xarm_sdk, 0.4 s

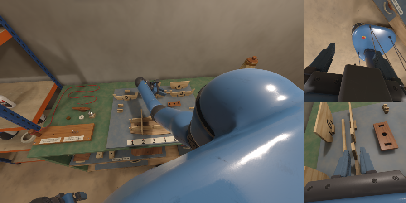R 519 -503 951, -45 -69 -57, -84 54 1, 25. L 271 281 930, 0 0 -100, 0 -100 0, 94. Base. Head -38 53. Camera 89 -45 1658, 47 -37 -80, -62 -79 0
right.set_servo_cartesian([519.4, -503.4, 951.3, 179.3, -55.0, -122.3])
right.set_gripper_position(222)
left.set_servo_cartesian([270.7, 280.8, 929.6, 180.0, 0.0, 0.0])
left.set_gripper_position(850)
base.move(0.0, 0.0, 0.0)
head.move(-38.0, 52.9)

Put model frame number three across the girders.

right.set_servo_cartesian([519.3, -503.5, 951.8, 179.3, -55.0, -122.8])
right.set_gripper_position(0)
left.set_servo_cartesian([270.4, 280.7, 929.7, 180.0, -0.1, 0.0])
base.move(-0.1, 0.0, 0.0)
